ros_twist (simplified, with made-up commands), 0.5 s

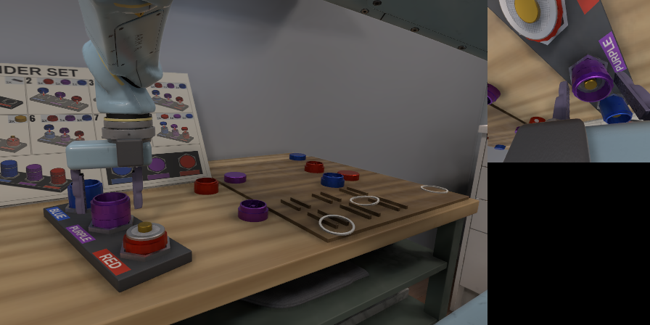R 529 336 51, 0 -1 -100, 21 98 -1, 62. Base. Camera 73 430 206, 83 -51 -21, -52 -85 2

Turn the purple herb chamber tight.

twist: {linear: {x: 0.057, y: 0.022, z: -0.002}, angular: {x: 0.00, y: 0.01, z: 2.10}}
gripper: {position: 0.062}
cmd_vel: {linear: {x: 0.000, y: 0.000}, angular: {z: 0.000}}
